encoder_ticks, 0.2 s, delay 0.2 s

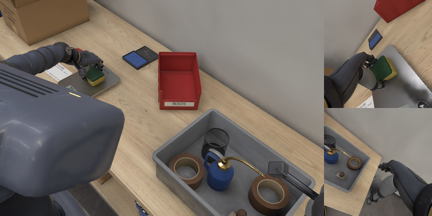R joints 106 67 -94 133 -112 79 -112, 461 -232 320, 0 0 -100, 100 0 0, 96, tips 15 -12 123, 21 106 124, 4 106 125, -13 107 122, -28 104 102. L joints 44 66 -62 42 112 -28 -50, 539 698 41, 7 21 -98, -100 2 -7, 53, tips 16 -13 125, 21 -81 125, 4 -81 125, -13 -79 122, -27 -79 109. Torso joints 831. Camera 59 -197 903, 48 48 -74, 72 -69 3
3255,2812,979,3557,773,2944,774,96,15,-12,123,21,106,124,4,106,125,-13,107,122,-28,104,102,2545,2799,1345,2523,3327,1733,1481,53,16,-13,125,21,-81,125,4,-81,125,-13,-79,122,-27,-79,109,831

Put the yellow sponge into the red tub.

3254,2812,978,3557,773,2943,774,96,15,-12,123,21,106,124,4,106,125,-13,107,122,-28,104,102,2613,2882,1308,2652,3208,1697,1645,35,15,-19,124,21,-77,125,4,-78,125,-13,-75,122,-27,-76,109,831
